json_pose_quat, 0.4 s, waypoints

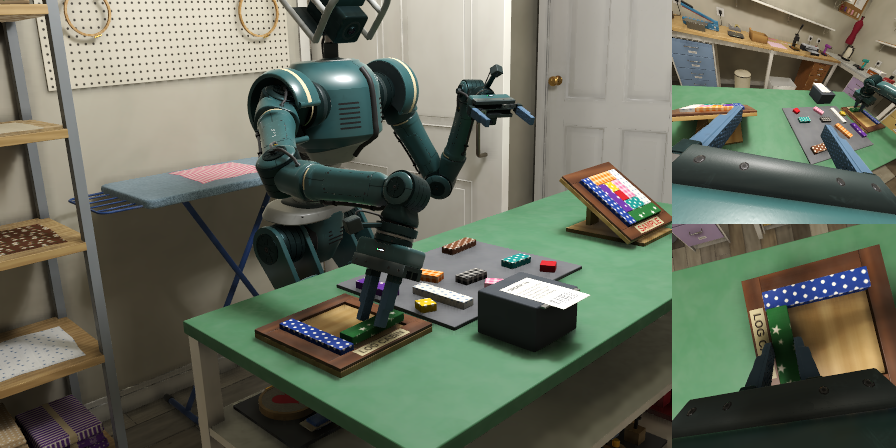R 545 -556 44, -6 -43 -90, -99 14 0, 28. L 429 178 260, 78 -56 -28, -58 -82 5, 110. Base. Camera 1146 -1352 481, -62 74 -27, 78 63 -5
{"right": {"position": [0.545, -0.556, 0.044], "rotation": [0.168, 0.640, -0.735, 0.148], "gripper": 0.028}, "left": {"position": [0.429, 0.178, 0.260], "rotation": [0.199, 0.767, -0.229, 0.566], "gripper": 0.110}, "base": [0.000, 0.000, 0.000]}

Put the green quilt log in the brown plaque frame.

{"right": {"position": [0.549, -0.555, 0.035], "gripper": 0.000}}
